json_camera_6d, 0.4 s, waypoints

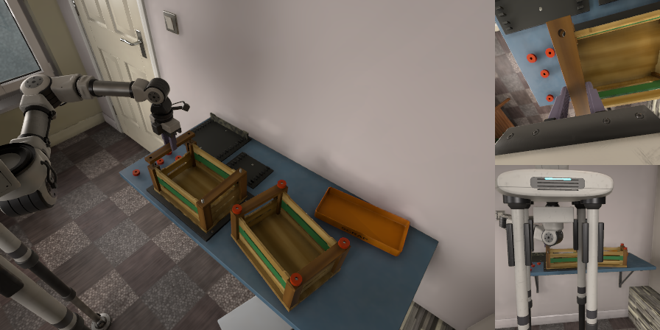R -286 -76 1070, 0 71 71, 76 46 -46, 31. Base. Camera 873, 1 -71 -70
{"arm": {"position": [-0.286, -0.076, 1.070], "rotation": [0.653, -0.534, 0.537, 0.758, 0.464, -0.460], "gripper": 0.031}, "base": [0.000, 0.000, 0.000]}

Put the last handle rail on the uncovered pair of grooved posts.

{"arm": {"position": [-0.284, -0.066, 1.077], "rotation": [0.653, -0.532, 0.539, 0.757, 0.464, -0.460], "gripper": 0.000}, "base": [0.000, 0.000, 0.000]}
